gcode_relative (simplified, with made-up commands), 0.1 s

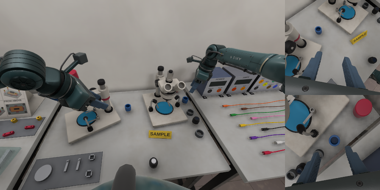R 608 -346 897, 10 18 -98, 87 -49 0, 52. L 425 100 1016, 38 -44 -81, -81 -58 -7, 44. Base. Camera 113 -10 1302, 75 -9 -65, -12 -99 0

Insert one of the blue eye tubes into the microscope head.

T1 G91 G1 X1.7 Y0.5 Z-12.2 A0.3 B-0.2 C0.0 S52.5
T2 G91 G1 X-10.0 Y18.9 Z4.7 A1.6 B5.0 C5.8 S43.7
